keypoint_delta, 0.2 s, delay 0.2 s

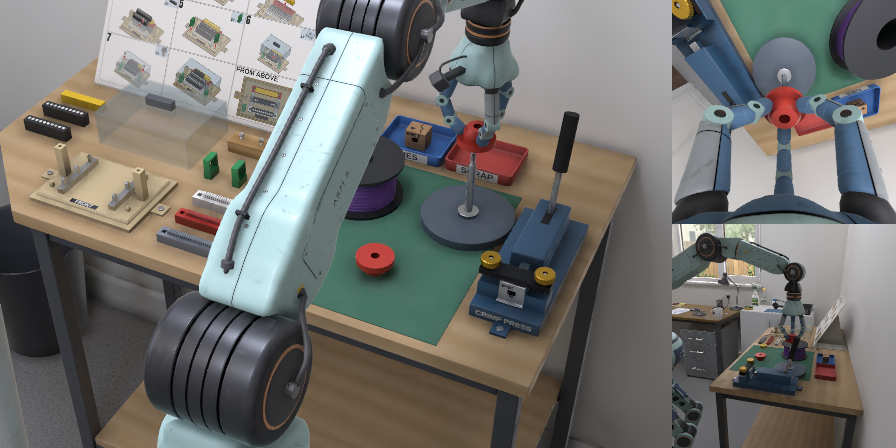R 199 854 1269, 0 100 0, -20 -1 98, 32, tips 0 -23 146, 21 11 146, -21 12 146. Base. Camera 1024, 0 63 78, 100 0 0

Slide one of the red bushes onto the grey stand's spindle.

R498526498498499515503499486t500514494i483489491m516490492 B500500500
